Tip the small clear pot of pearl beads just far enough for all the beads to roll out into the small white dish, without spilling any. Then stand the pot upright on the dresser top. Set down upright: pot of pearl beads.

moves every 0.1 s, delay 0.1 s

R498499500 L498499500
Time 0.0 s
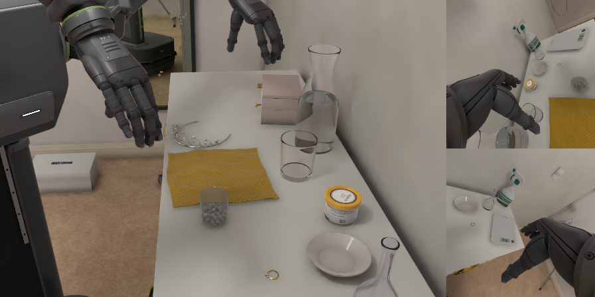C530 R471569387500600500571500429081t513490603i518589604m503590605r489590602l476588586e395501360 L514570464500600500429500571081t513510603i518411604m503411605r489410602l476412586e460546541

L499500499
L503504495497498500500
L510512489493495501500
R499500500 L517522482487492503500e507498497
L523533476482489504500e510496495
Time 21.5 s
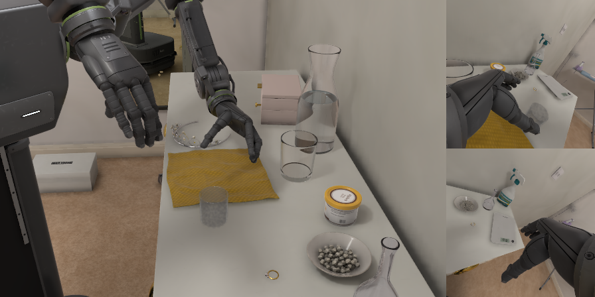C530 R471569387500600500571500429081t513490603i518589604m503590605r489590602l476588586e395501360 L504614448469545416406500535081t512511603i518411604m503410605r489410602l477414587e468543537

hold
hold
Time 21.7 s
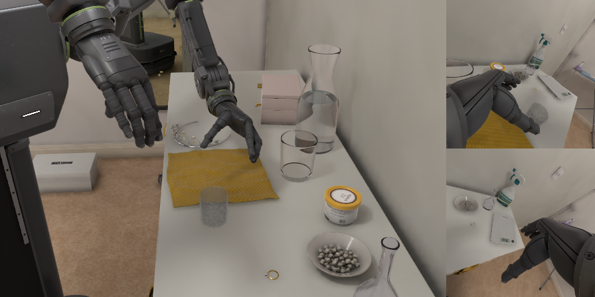C530 R471569387500600500571500429081t513490603i518589604m503590605r489590602l476588586e395501360 L504614448469545416406500535081t512511603i518411604m503410605r489410602l477414587e468543537

hold
hold
hold
hold
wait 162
done
